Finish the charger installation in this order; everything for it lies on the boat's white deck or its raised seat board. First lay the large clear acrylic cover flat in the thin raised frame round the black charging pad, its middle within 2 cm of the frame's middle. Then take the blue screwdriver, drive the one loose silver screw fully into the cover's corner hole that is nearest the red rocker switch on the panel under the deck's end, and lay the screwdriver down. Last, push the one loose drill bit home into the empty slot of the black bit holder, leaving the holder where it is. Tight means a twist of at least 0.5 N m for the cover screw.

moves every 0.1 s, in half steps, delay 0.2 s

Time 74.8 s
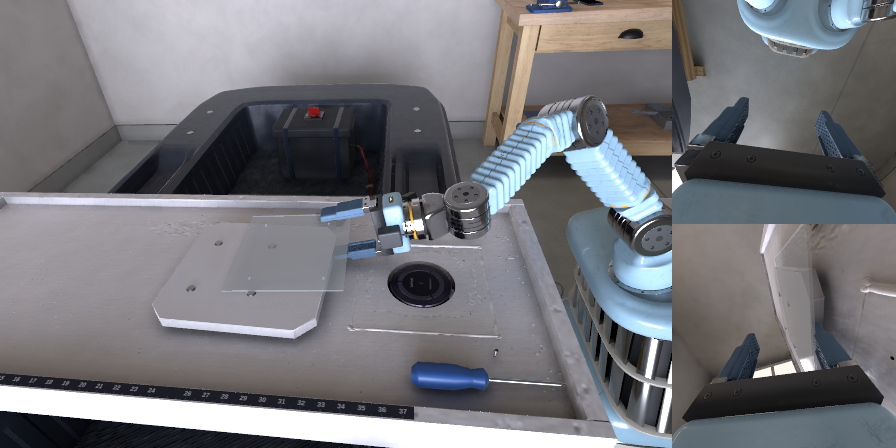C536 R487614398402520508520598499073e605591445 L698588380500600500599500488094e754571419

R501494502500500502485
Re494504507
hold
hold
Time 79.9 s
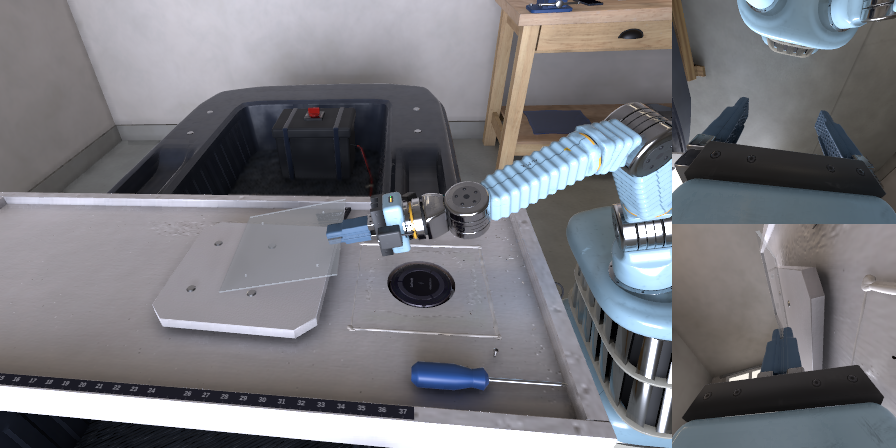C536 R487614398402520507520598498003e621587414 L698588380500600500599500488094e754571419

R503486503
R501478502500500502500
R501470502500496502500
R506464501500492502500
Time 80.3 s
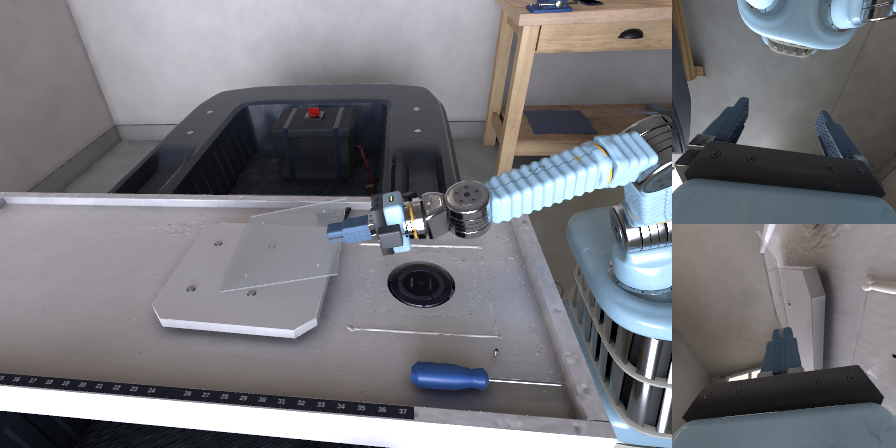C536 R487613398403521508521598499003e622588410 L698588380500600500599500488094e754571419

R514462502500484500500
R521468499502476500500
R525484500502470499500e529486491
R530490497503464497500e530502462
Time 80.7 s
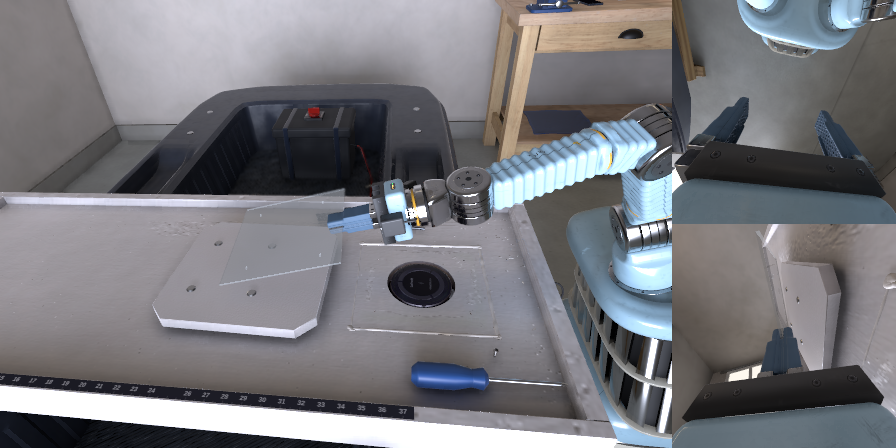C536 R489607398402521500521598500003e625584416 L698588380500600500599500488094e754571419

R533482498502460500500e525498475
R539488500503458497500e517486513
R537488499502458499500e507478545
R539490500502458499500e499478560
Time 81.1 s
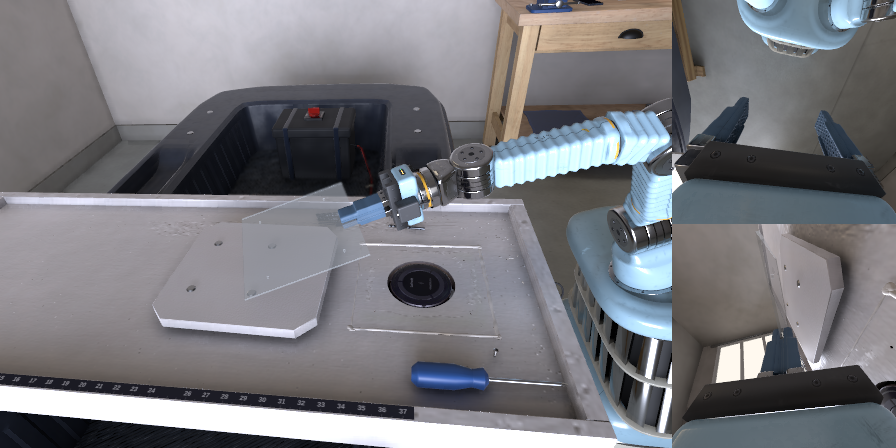C536 R495605397406523475522597508003e630582414 L698588380500600500599500488094e754570419

R539490500502458499500e495480561
R539490500503458497500
R541492500503456497500
R542492498501456496500
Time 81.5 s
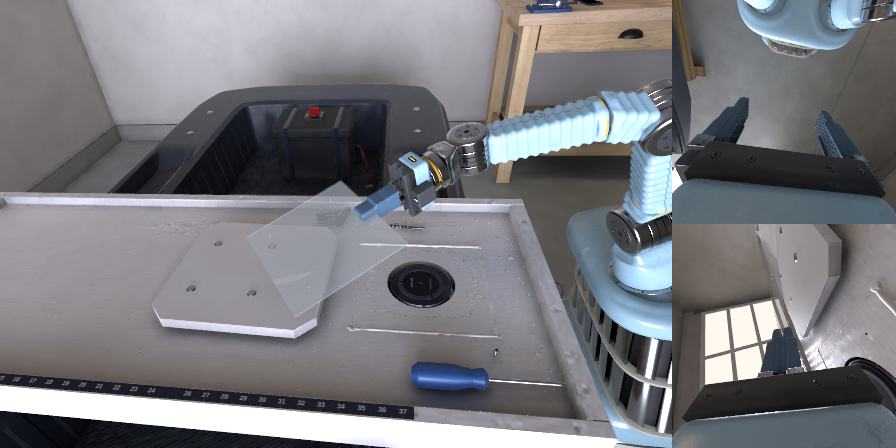C536 R503604397418526449520597517003e630578426 L698588380500600500599500488094e754570419

R541490500500456498500
R541490502502458499500
R543488503502458499500
R545486503502456499500
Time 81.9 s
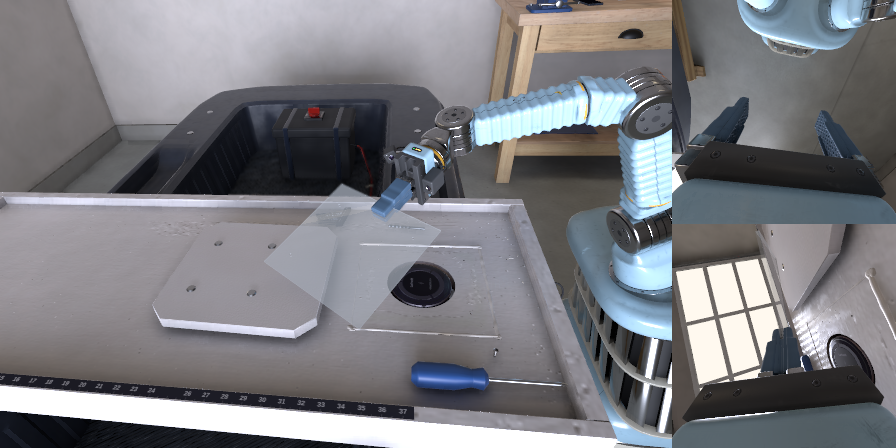C536 R511604396439529427517596524003e626577438 L698588380500600500599500488094e754570419

R546488505501456496500
R544492505501458496500
R540494504500460498500
R536498503500464498500
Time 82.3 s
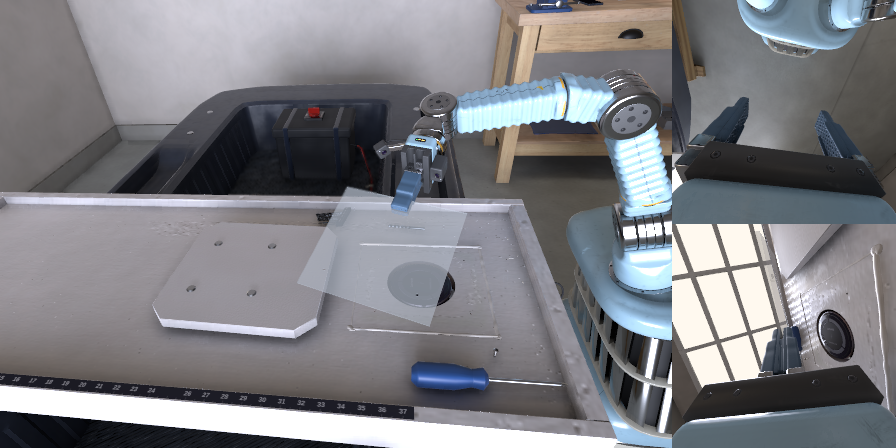C536 R520603397465533412511595531003e619581436 L698588380500600500599500488094e754570419

R528510503500472498500
R522518503500480500500
R512524503500490500500
R506526501
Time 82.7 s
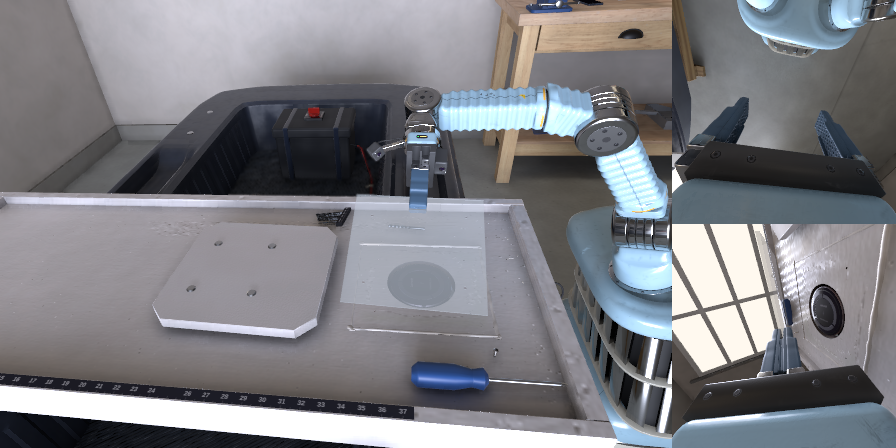C536 R526604398486534407505594534003e612586434 L698588380500600500599500488094e754570419

R502522500
R501512502
R501502502
hold
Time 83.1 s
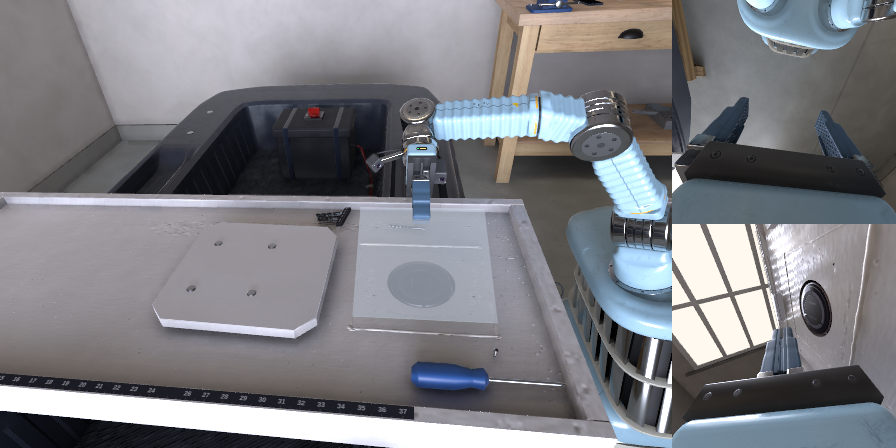C536 R527610398489535407504594534003e611587433 L698588380500600500599500488094e754570419

R502496500498500500500
hold
hold
hold
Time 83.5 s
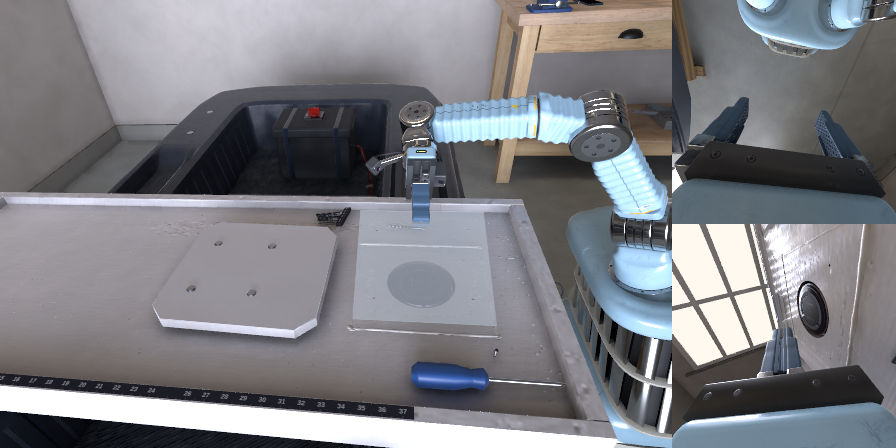C536 R527610398489534407504594534003e611587433 L698588380500600500599500488094e754570419

hold
R504500499
R507504498
R507508498
R504510499500500500510
R504510501502500500507
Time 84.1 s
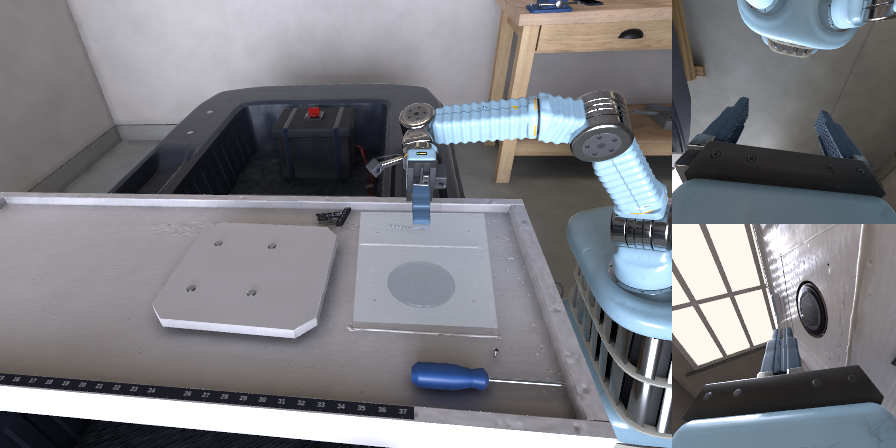C536 R527612397489534407504594534003e612587433 L698588380500600500599500488094e754570419

R503510503502500500519
R503512505508500500500
R501514504515500498520
R501514502519500497500
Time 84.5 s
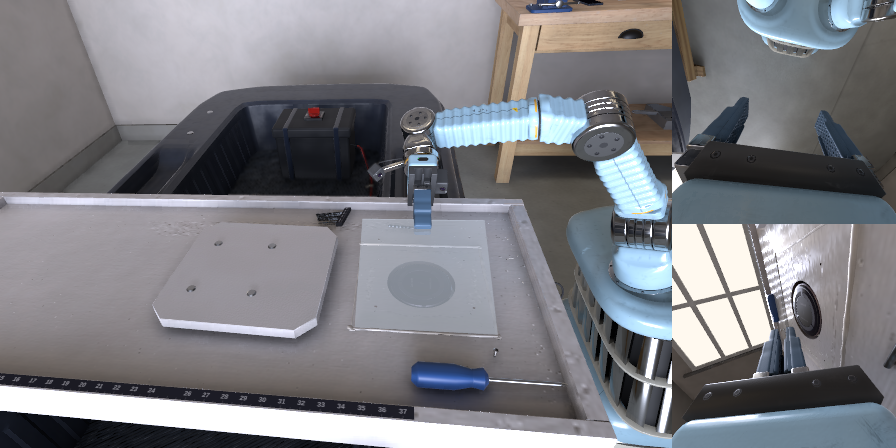C536 R528615397489536407504593536016e612587433 L698588380500600500599500488094e754570419

R503514503521500497505
R503516503521500497500
R501516502521500497503
R502516500521500497500
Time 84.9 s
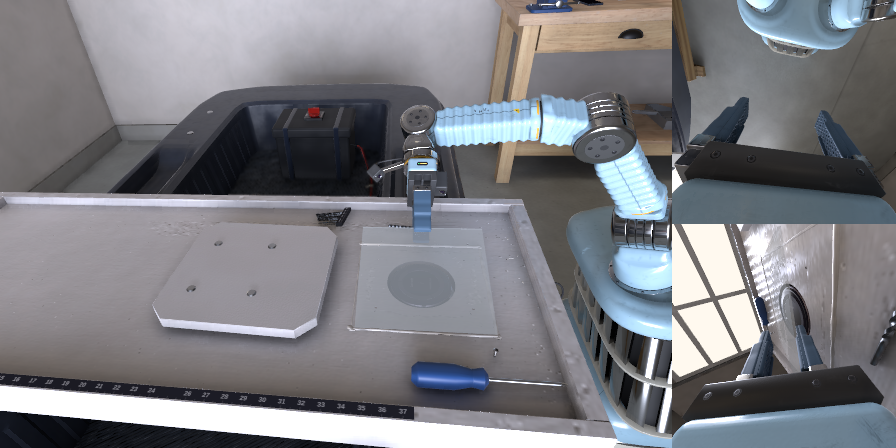C536 R528618398490549413506587548034e612587431 L698588380500600500599500488094e754570419

R502512500523500498500
R503510503521500499500
R503508505517498498500
R502502507511498499500
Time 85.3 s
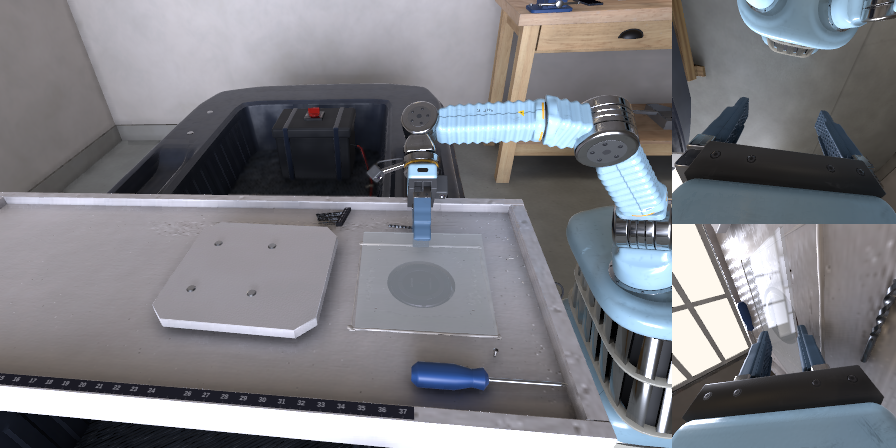C536 R528622398491562422508578561037e612588428 L698588380500600500599500488094e754570419

R503498513504500499503
R504496516
R504496516
R502496515
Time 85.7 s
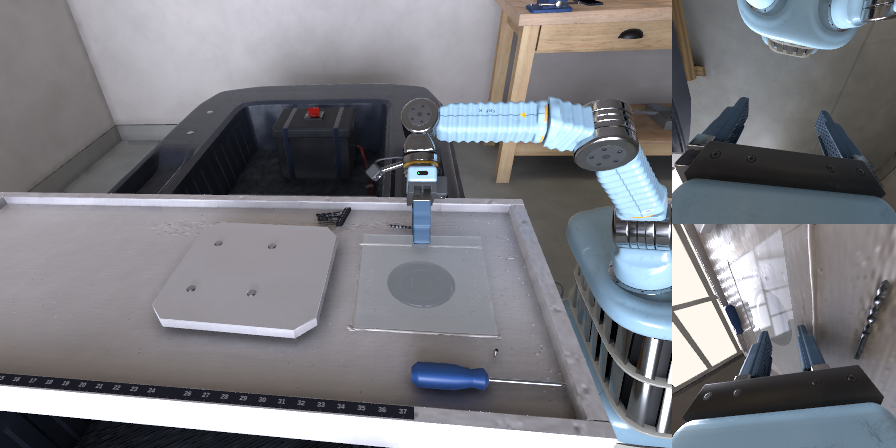C536 R528624400492567426508574566041e611588428 L698588380500600500599500488094e754570419

R504494516
R504494516
R504490516
R503476513
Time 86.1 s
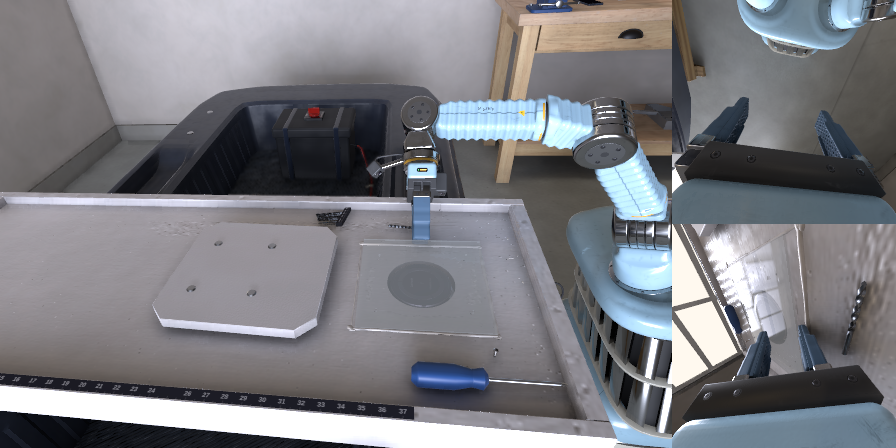C536 R528623403492567426508574566040e611588429 L698588380500600500599500488094e754570419

R503460513
R503456511
R504462509
R503474505
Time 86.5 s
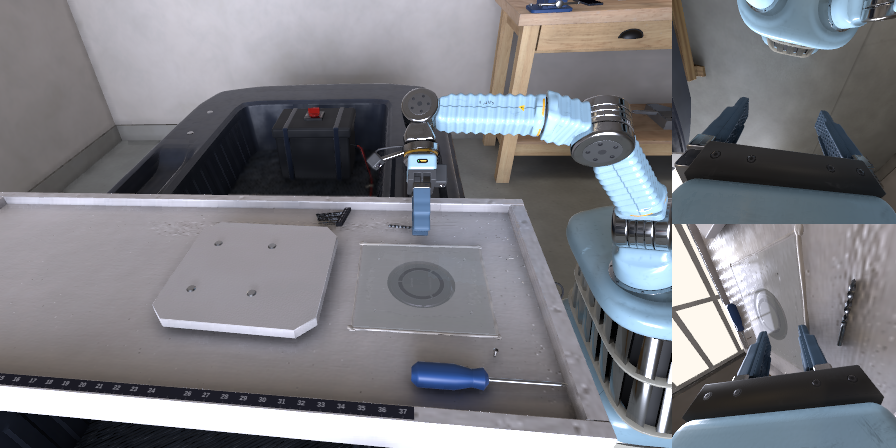C536 R528618405492567426508574566040e611588431 L698588380500600500599500488094e754570419

hold
hold
hold
hold
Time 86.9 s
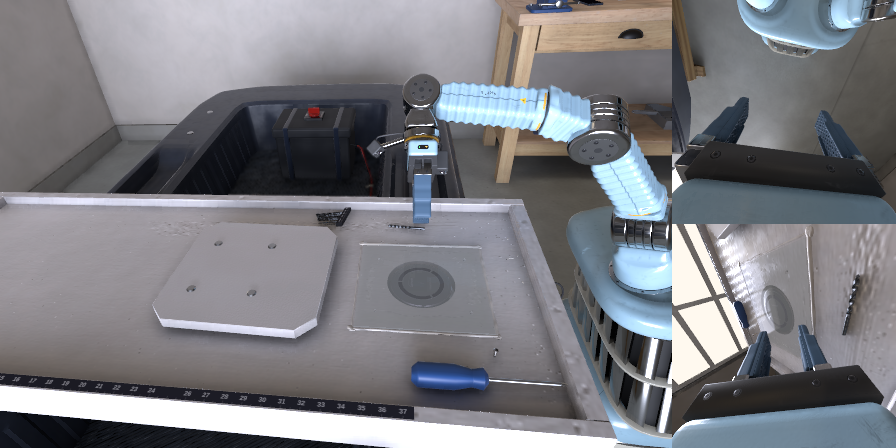C536 R529615406492567426508574566040e611588432 L698588380500600500599500488094e754570419

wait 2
R502492499496508501500
R501488494489516501496
R502486490487520503500
R502488490487520503500
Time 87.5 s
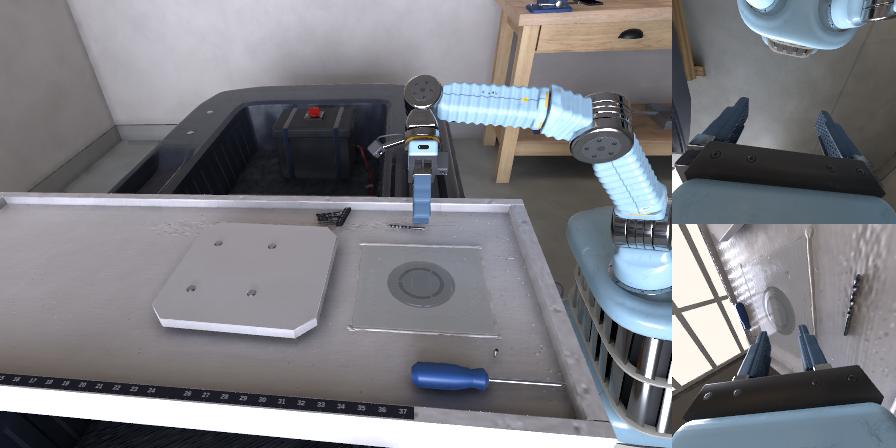C536 R529614405488564424511577563036e614585432 L698588380500600500599500488094e754570419

R502488490487520501500e544468538
R502486490487522501500e542470548
R500486492487522501500e540476539
R501490490485522500497e534482503
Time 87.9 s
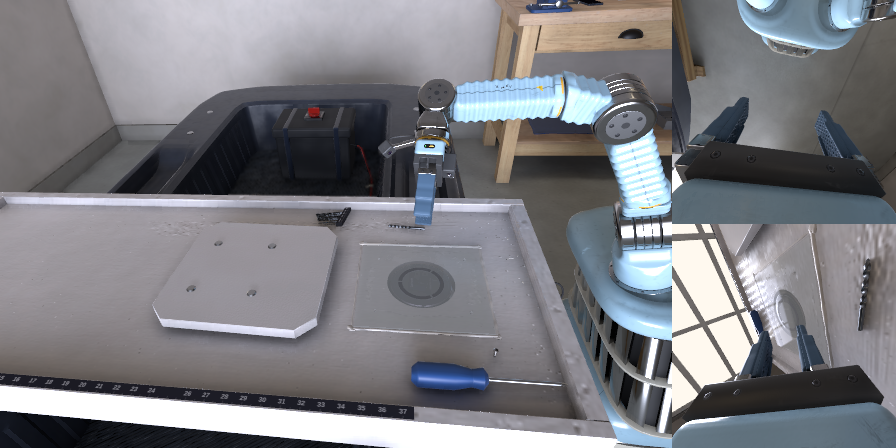C536 R528612403476557421519582554036e622579439 L698588380500600500599500488094e754571419

R501488488483524502500e534488457
R503484486483526502500
R503480488483528504500
R500478485477538502500
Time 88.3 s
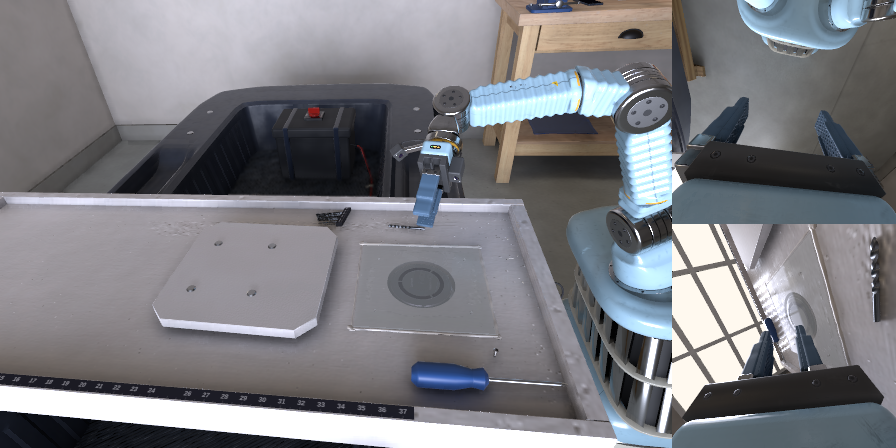C536 R528611400462548421527588540033e629576434 L698588380500600500599500488094e754570419

R499476481470548503495
R501472480464556503500
R502470482464558505500
R502472484464558505500
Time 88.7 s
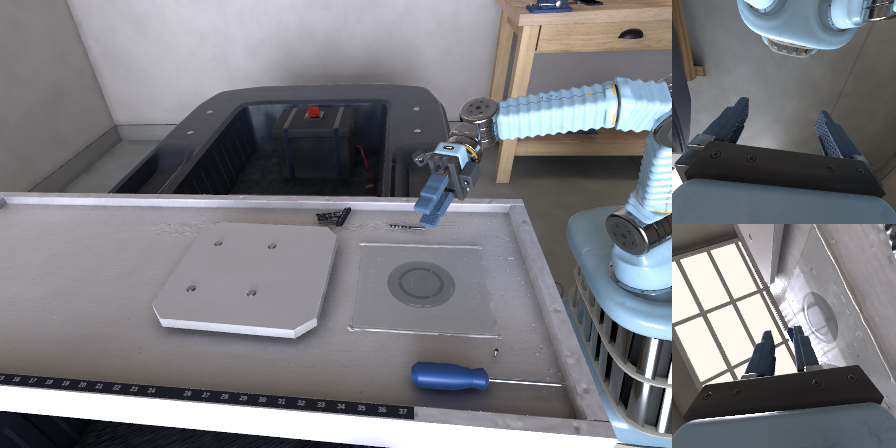C536 R528606397437532429534593512028e641577417 L698588380500600500599500488094e754570419

R502474484462558503495
R503474486462558503500
R506476485463556501500
R507484479465552493500
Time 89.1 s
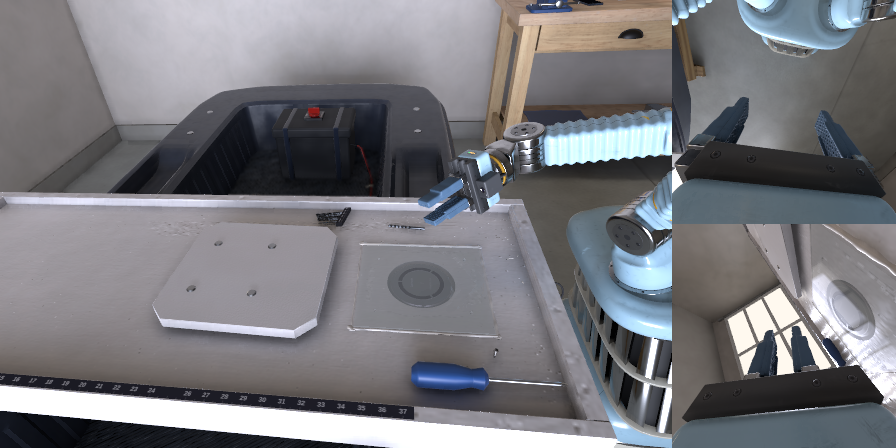C536 R528602393412515454529592474023e657582401 L698588380500600500599500488094e754570419

R511492472466548481500
R515498467469538469500
R518500463472528464500e479410672
R518504461473522460500e438430672
